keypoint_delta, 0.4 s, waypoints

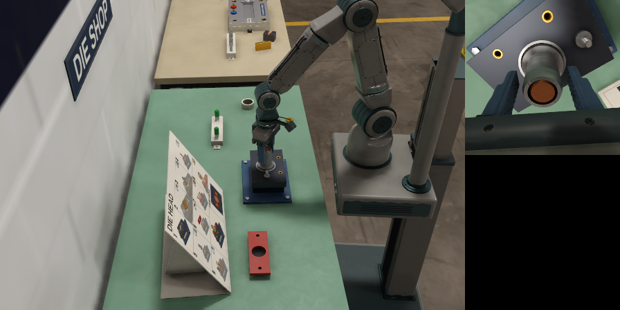R 82 1032 1322, 0 100 0, -49 0 -87, 56. Base. Camera 1155, -2 62 79, 100 3 0

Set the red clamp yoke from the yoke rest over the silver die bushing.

R500463495500500499498500500
